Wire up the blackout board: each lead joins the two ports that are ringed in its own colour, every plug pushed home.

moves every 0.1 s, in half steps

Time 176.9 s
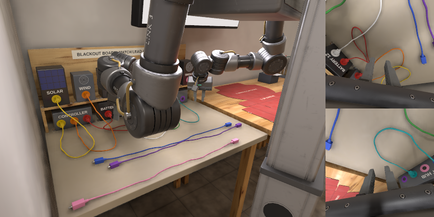C522 R548584485512591540402503521025e618530472 L458581425481596521480518404025e495541347

R558520469499538503500 L484518428483466511500
R558520469500538500500 L483518430486466512500e469498455
R555520468500538500500 L485518434486468512500e473496464
R555522468500540500500 L484518437486468512500
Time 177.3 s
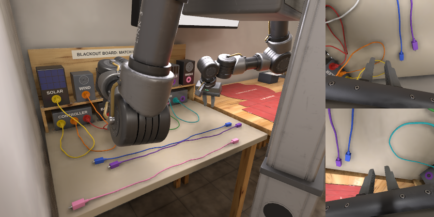C522 R560588478521591536411502546025e624529470 L455585410470595505502506400025e489541337

R555520470499540503500 L484520441487468513500
R554520469499538503500 L482524446487468515500
R552520470501538502500 L482526451490468516500
R552520470500538500500 L482528455491468518500
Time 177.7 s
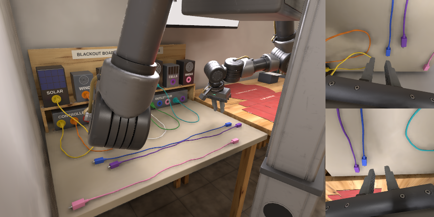C522 R571592472529591529428501569025e631527465 L451590399461591489525499403025e481539331

R548518471500538500500 L483530462494470519500
R543516474501532502500 L486528471496476518500
R533514481503526501500 L489522479496482513500
R520508490 L494512487497488508500
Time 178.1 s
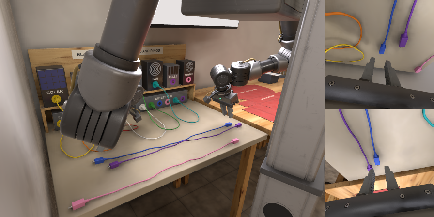C522 R579596467534591522446500584025e636526461 L448595392453585478542500409025e473536331

R507504496500506500500
hold
R500500500
hold
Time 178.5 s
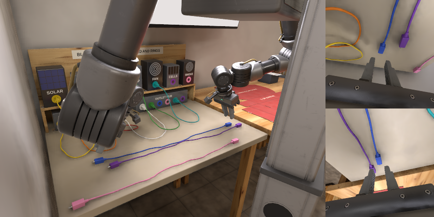C522 R580596466535591521448500586025e636526460 L448596392452585476544500410025e472535331

hold
hold
L504500503
hold
hold
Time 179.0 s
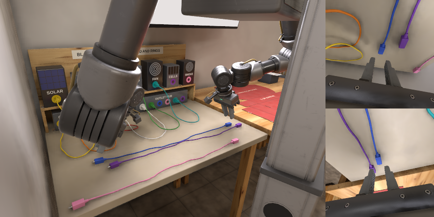C522 R580596466535591521448500586025e636526460 L448596392452585476544500410025e472536331

hold
R500516500500504500500 L499516498
R500532500500508500500 L500534500500498500500
R500542500500508500500 L500542500500496500500
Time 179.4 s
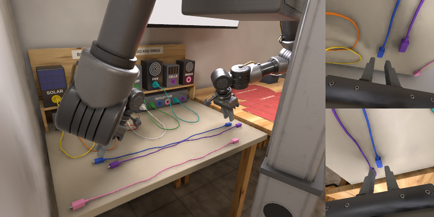C522 R580600466535591520451500587025e635527459 L448600392452584476545500411025e471535332

R499542498500508500500 L499542503
R500536500 L500536500
R500526500 L500526500
R500514500 L502514499
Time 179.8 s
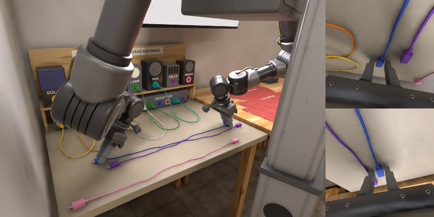C522 R580607466536591519454500589025e633529456 L448607392452584476546500411025e468534335

hold
L500500500
R500498500500500500475 L500500500500500500475
hold
hold
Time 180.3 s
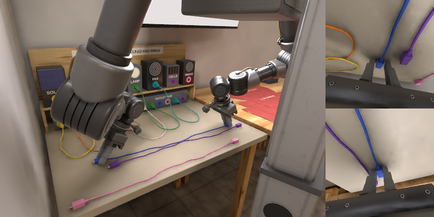C522 R580607466536591519454500589014e633529456 L448607392452585476545500411018e468534335

R500500500
hold
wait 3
R497484499 L500484500
R492468502501498502500 L502468504
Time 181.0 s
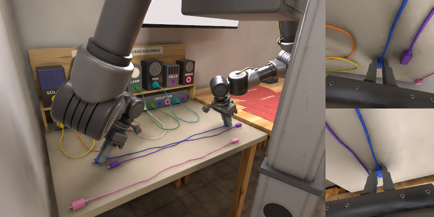C522 R580607466536591519454500589014e633529456 L448607392452585476545500411014e469534335

R479464521504488504500 L500456518498508496500
R463472543508478507500 L496452536496518493500
R450482561510470511500 L489450550495526489500
R441488565511466513500 L488456555494532487500
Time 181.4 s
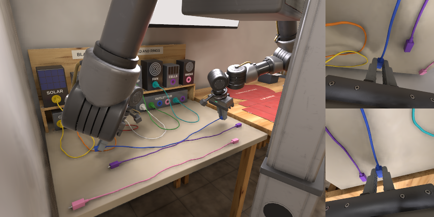C522 R574600473529592528442493581014e632527465 L447596399454586479536496407014e472535337

R437490563512464514500 L491462554495534489500
R436490559510464515500 L492466551499536489500
R436490550508464516500 L495468547501536488500
R433490545508464516500 L496470547501536488500
